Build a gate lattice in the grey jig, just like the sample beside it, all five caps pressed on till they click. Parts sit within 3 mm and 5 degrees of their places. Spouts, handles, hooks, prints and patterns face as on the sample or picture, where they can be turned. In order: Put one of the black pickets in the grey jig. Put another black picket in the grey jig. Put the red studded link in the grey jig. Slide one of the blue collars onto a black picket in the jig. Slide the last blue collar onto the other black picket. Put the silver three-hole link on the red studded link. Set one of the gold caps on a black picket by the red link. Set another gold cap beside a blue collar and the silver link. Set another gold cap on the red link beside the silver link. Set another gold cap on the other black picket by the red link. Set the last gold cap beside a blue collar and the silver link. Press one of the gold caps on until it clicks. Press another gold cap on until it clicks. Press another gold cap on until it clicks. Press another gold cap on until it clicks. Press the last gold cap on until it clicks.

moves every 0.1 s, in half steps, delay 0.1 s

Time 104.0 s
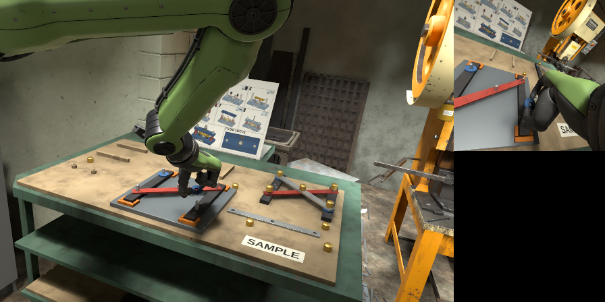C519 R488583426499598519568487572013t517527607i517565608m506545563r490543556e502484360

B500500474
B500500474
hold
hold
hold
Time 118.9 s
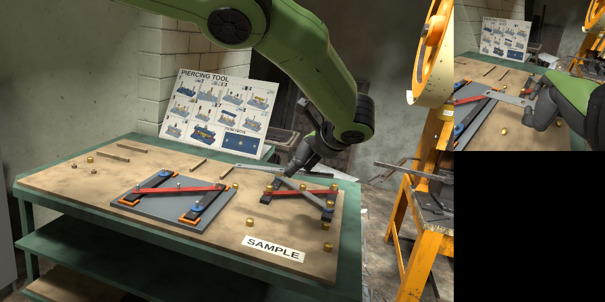C519 R537565426455588516534501594007t518531607i518561608m506545563r490543556e499487367

R497464499e499462496
R497476499e499474496
hold
hold
hold
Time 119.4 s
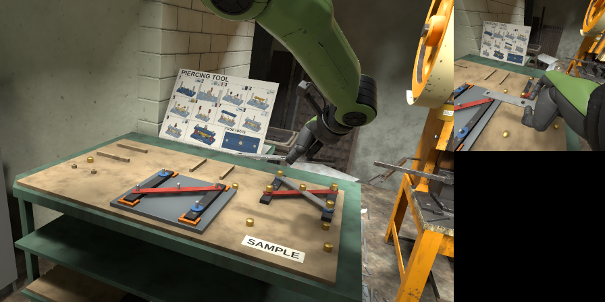C519 R537559426456588516535500594007t518531607i518561608m506545563r490543556e499478367

hold
hold
hold
B500500491
B500500477
B500500468
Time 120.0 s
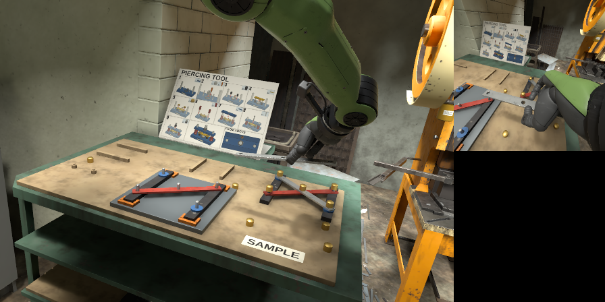C519 R538559425456588516536500593007t518531607i518561608m506545563r490543556e499479366

R500498496 B500500473
hold
hold
R497498508500500500500
R498498505
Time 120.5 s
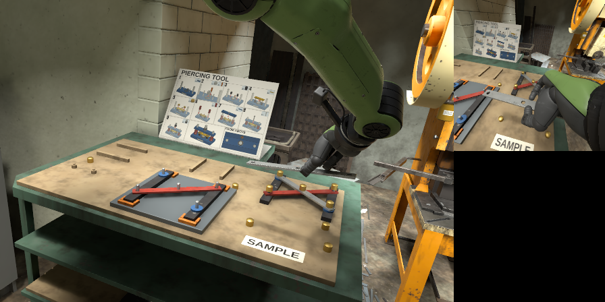C519 R543559412457588520542500591007t518531607i518561608m506545563r490543556e499479357

hold
hold
R485504510498496501500
R467510526496494501500
R448516538495492504500
